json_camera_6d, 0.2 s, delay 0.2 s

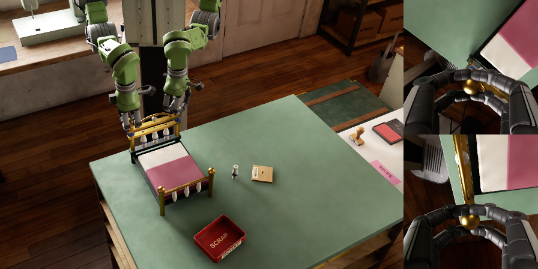R -233 -31 1387, -4 73 69, 36 65 -67, 0, tips 19 -7 129, 18 5 129, -18 6 130, -18 -8 130. L -83 -83 1448, -4 73 69, -39 62 -68, 0, tips 19 6 129, 18 -7 131, -18 -7 130, -18 6 130. Base. Camera 1117, 3 -73 -69
{"right": {"position": [-0.233, -0.031, 1.387], "rotation": [0.932, -0.225, 0.286, 0.362, 0.650, -0.668], "gripper": 0.000, "thumb": [0.019, -0.007, 0.129], "index": [0.018, 0.005, 0.129], "middle": [-0.018, 0.006, 0.130], "ring": [-0.018, -0.008, 0.130]}, "left": {"position": [-0.083, -0.083, 1.448], "rotation": [0.919, 0.294, -0.263, -0.393, 0.622, -0.677], "gripper": 0.000, "thumb": [0.019, 0.006, 0.129], "index": [0.018, -0.007, 0.131], "middle": [-0.018, -0.007, 0.130], "ring": [-0.018, 0.006, 0.130]}, "base": [0.000, 0.000, 0.000]}

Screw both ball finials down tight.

{"right": {"position": [-0.234, -0.031, 1.386], "rotation": [0.914, 0.297, -0.275, -0.404, 0.617, -0.675], "gripper": 0.000, "thumb": [0.019, 0.001, 0.124], "index": [0.018, -0.008, 0.121], "middle": [-0.018, -0.007, 0.122], "ring": [-0.018, 0.005, 0.122]}, "left": {"position": [-0.083, -0.082, 1.446], "rotation": [0.373, 0.647, -0.665, -0.927, 0.234, -0.292], "gripper": 0.000, "thumb": [0.018, -0.001, 0.124], "index": [0.018, 0.009, 0.121], "middle": [-0.018, 0.007, 0.122], "ring": [-0.018, -0.008, 0.120]}, "base": [0.000, 0.000, 0.000]}
